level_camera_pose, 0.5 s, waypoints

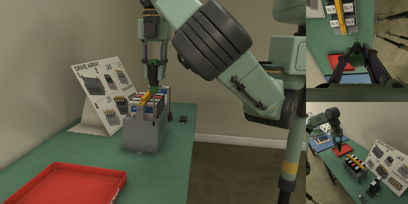R 4 112 721, 0 100 0, 96 0 -29, 31. Base. Camera 385, 0 27 96, 100 -1 0
R501528430500600500596500471031 B500500500

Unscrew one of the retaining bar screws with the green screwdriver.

R499515432500600501519501402001
